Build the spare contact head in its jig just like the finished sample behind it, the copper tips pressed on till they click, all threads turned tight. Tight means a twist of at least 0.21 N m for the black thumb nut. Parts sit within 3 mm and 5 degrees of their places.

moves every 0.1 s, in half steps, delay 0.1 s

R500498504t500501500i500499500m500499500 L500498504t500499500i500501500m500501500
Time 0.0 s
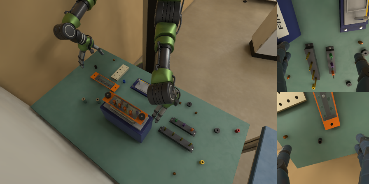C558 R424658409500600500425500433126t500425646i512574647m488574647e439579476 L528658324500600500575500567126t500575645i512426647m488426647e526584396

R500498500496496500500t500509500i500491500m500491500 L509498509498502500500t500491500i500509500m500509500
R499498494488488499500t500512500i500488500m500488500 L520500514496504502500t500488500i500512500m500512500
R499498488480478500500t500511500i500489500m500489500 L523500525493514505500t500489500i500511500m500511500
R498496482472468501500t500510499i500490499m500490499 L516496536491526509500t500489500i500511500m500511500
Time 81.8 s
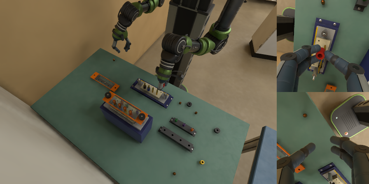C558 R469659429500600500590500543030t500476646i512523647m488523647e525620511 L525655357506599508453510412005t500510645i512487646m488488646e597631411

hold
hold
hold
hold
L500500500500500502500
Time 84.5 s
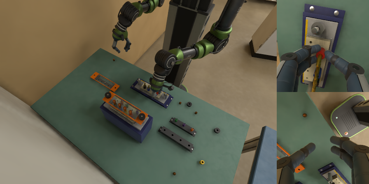C558 R469659429500600500590500543030t500476646i512523647m488523647e525620511 L521677358506599510450511414005t500510645i512488646m488488646e599631412

hold
hold
L502500500
L502500498
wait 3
Lt500494498i500506498m500505498
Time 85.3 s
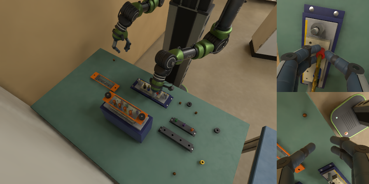C558 R469659429500600500590500543030t500476646i512523647m488523647e525620511 L521677358506599510450511414005t500510645i512488646m488488646e599631412

L502498500t500498499i500502499m500502499
Lt500501500i500499500m500499500
L502494502t500502500i500498500m500498500
L502474502t500503500i500497500m500497500
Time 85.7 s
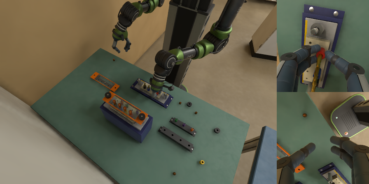C558 R469659429500600500590500543030t500476646i512523647m488523647e525620511 L521677357506599510450511414007t500512645i512487646m488488646e599631412

L502448500t500504500i500496500m500496500
L503416494498498500500t500509500i500493500m500492500
L508396485500496500500i500495500m500494500
L523402458500490500500
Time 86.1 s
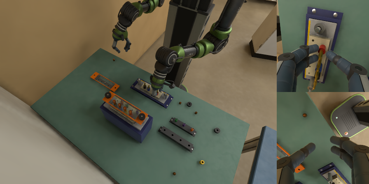C558 R469659429500600500590500543030t500476646i512523647m488523647e525620511 L521670357506599510450511414017t500517645i512482646m488483646e598631411

L540422430500484500500
L555458406500480500500
L563488392500480500500
L565510387500478498500
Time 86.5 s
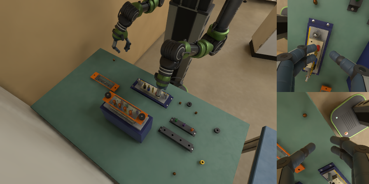C558 R469659429500600500590500543030t500476646i512523647m488523647e525620511 L526656348505599510457511410026t500522645i512479646m488479646e593631408

L566522385498478498500
L566526385498478500500
L566528385498478500500
L566528385498476500500
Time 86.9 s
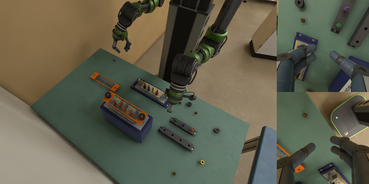C558 R469659429500600500590500543030t500476646i512523647m488523647e525620511 L536659329504599511468512406026t500522645i512479646m488479646e590631403

L568530385496476500500
L568530383496476500500
L566530385496478500500
L566528385498478500500
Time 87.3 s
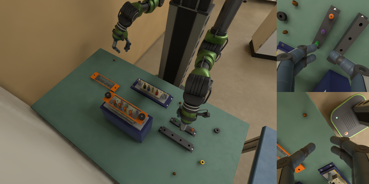C558 R469659429500600500590500543030t500476646i512523647m488523647e525620511 L547664309502599511481511402026t500522645i512479646m488479646e587630394

L566528385498478500500
L566530385498478500500
L565532387498478500500
L563536390496478498500
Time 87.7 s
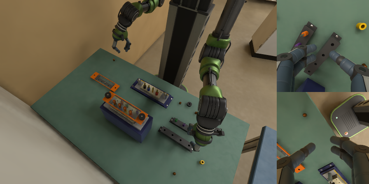C558 R469659429500600500590500543030t500476646i512523647m488523647e525620511 L558669290500599511494511401026t500522645i512479646m488479646e586627381

L558540396496478498500
L546544417496482500500
L533544441498486500500
L520532470
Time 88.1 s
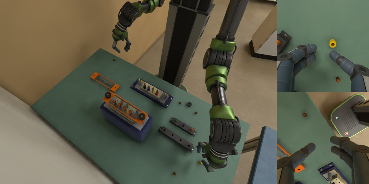C558 R469659429500600500590500543030t500476646i512523647m488523647e525620511 L567675272500599511506511401026t500522645i512479646m488479646e586621368

R500500502
L502504498
hold
hold
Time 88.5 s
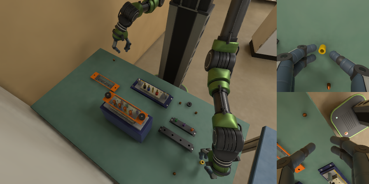C558 R469659429500600500590500543030t500476646i512523647m488523647e525620511 L570679268499599510510510401026t500522645i512479646m488479646e586619364

hold
hold
hold
L498498502
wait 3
L498500504
L498504504
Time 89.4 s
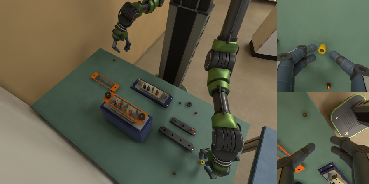C558 R469659429500600500590500543030t500476646i512523647m488523647e525620511 L569679268499599510510510401026t500522645i512479646m488479646e586619364

L498512504
L498522504
L500526502
L500526502
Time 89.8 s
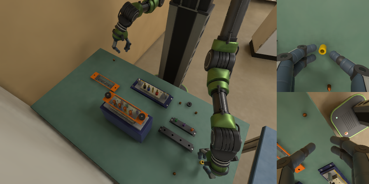C558 R469659429500600500590500543030t500476646i512523647m488523647e525620511 L569681268499599510510510401026t500522645i512479646m488479646e585619364

L500518502
L500510502
hold
hold
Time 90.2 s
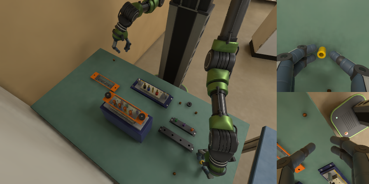C558 R469659429500600500590500543030t500476646i512523647m488523647e525620511 L569685268499599510510510401026t500522645i512479646m488479646e585619364

hold
L502500502t500496500i500504500m500503500
Lt500495500i500505500m500504500
hold
Lt500495500i500505500m500504500
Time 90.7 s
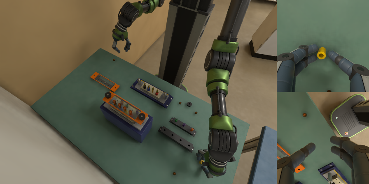C558 R469659429500600500590500543030t500476646i512523647m488523647e525620511 L569686268499599510510510401019t500518645i512483646m488482646e585619364

Lt500495500i500505500m500504500
Lt500495500i500505500
Lt500495500i500505500m500504500
Lt500495500i500505500m500504501
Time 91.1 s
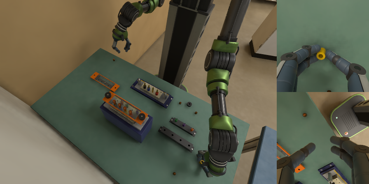C558 R469659429500600500590500543030t500476646i512523647m488523647e525620511 L569686268499599510510510401009t500513646i512488647m488486646e585619364

Lt500501500i500500499m500501501
L500494502t500496498i500503498m500502499
L497474506t500492496i500506497m500505497
L492450515498504500500t500488495i500509497m500507497
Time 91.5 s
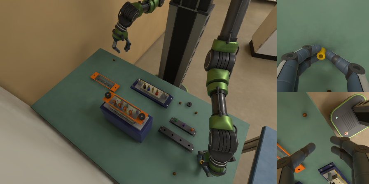C558 R469659429500600500590500543030t500476646i512523647m488523647e525620511 L569685268499599510510510401008t500512645i512489646m488487647e585619364

L477434544500510500500t500490496m500507497
L459430574500516500500
L444438600500518500500
L436448615500520500500
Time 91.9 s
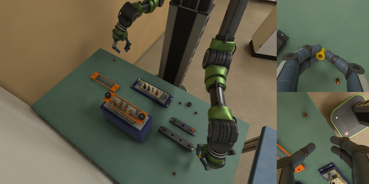C558 R469659429500600500590500543030t500476646i512523647m488523647e525620511 L565675275500600509504509401005t500511645i512489646m488487646e585622370

L433458623502522500500
L431464623502524500500
L431468623502524500500
L431470625502524500500
